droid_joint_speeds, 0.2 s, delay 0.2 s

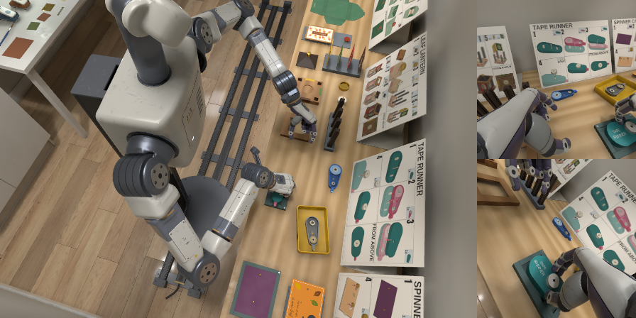R joints 24 26 -67 115 4 -76 52, 409 -13 849, 0 -1 -100, 94 35 0, 35, tips 15 22 124, 24 72 125, 6 72 125, -10 40 59, -22 40 53. L joints 26 66 -59 117 39 -26 68, 463 180 917, -1 -56 -83, -100 6 -3, 39, tips 15 -10 124, 15 -84 125, 6 -44 74, -10 -40 66, -21 -39 59. Torso joints 794. Base. Camera 344 -465 1942, -9 44 -89, 98 19 0

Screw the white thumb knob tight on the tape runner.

[0.80, 0.16, -0.58, -0.42, 1.91, 0.76, -2.23, 0.63, 0.000, 0.000, 0.000, 0.000, 0.000, 0.000, 0.000, 0.000, 0.000, 0.000, -0.001, 0.006, -0.003, -0.003, 0.008, 0.00, 0.00, 0.00, 0.01, -0.01, 0.00, 0.01, 0.60, 0.000, 0.000, 0.000, 0.000, 0.000, 0.000, 0.000, 0.000, 0.000, 0.000, 0.000, 0.000, 0.000, 0.000, 0.000, 0.000, 0.000, 0.000, 0.00]
